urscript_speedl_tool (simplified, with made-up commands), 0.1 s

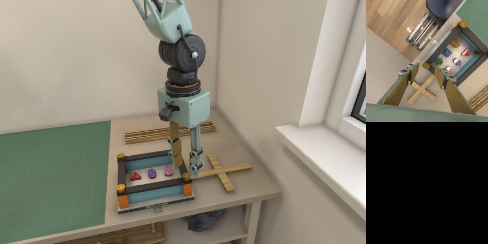R -5 471 585, 0 100 0, -71 0 71, 59. Base. Camera 1404, -1 48 87, 100 3 0

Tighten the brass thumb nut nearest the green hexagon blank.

speedl(in_tool([0.027, 0.076, -0.182, 0.00, 0.00, 0.00]), a=5)
rq_move(112)
set_base([0.000, 0.000, 0.00])
